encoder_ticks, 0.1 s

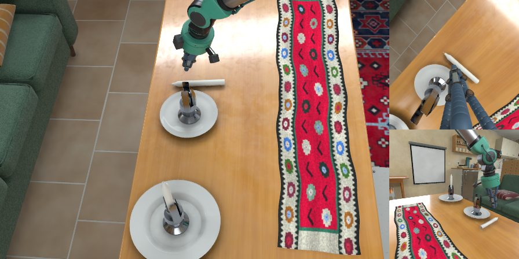R joints 25 56 43 36 1 28 -24, 919 -416 667, 28 -12 -95, -5 -99 11, 4. Torso joints 146. Camera 708 576 1828, 12 -53 -84, -99 -9 -8
2335,2680,2536,2452,2061,2371,1773,4,146

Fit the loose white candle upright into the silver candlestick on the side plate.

2337,2768,2460,2398,2050,2483,1752,24,146
